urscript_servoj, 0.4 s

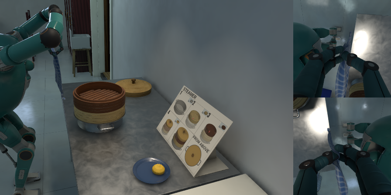R joints 129 68 -64 118 -46 102 88, 313 -122 356, -18 1 -98, -98 1 18, 0, tips 0 -15 143, 12 -8 143, -12 -6 144. L joints 129 74 -66 121 -45 102 86, 313 153 352, -17 0 -98, 98 4 -17, 0, tips 0 7 144, 12 -4 146, -12 -3 146. Torso joints 419. Base. Camera 304 -1670 764, 35 84 -42, 93 -36 6
servoj([2.2534, 1.1791, -1.1124, 2.0618, -0.7984, 1.7819, 1.5443]) # right
rq_move(255) # right
set_thumb([0.000, -0.015, 0.143]) # right
set_index([0.012, -0.008, 0.143]) # right
set_middle([-0.012, -0.006, 0.144]) # right
servoj([2.2598, 1.2861, -1.1504, 2.1062, -0.7902, 1.7842, 1.4978]) # left
rq_move(255) # left
set_thumb([0.000, 0.007, 0.144]) # left
set_index([0.012, -0.004, 0.146]) # left
set_middle([-0.012, -0.003, 0.146]) # left
set_torso([0.419])
set_base([0.000, 0.000, 0.0000])

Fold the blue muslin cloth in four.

set_thumb([0.000, 0.004, 0.133]) # right
set_index([0.012, -0.020, 0.135]) # right
set_middle([-0.012, -0.020, 0.135]) # right
set_thumb([0.000, -0.016, 0.131]) # left
set_index([0.012, 0.017, 0.134]) # left
set_middle([-0.012, 0.017, 0.134]) # left
